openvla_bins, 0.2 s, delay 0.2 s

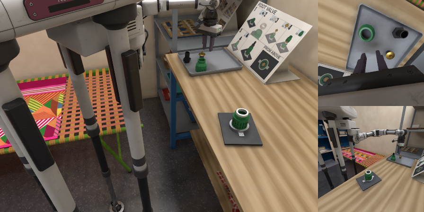R 250 -299 1189, 4 79 61, -72 -40 57, 29. Base. Camera 621, -4 -79 -62

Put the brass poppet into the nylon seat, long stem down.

126 121 153 128 128 128 66 128 128 128
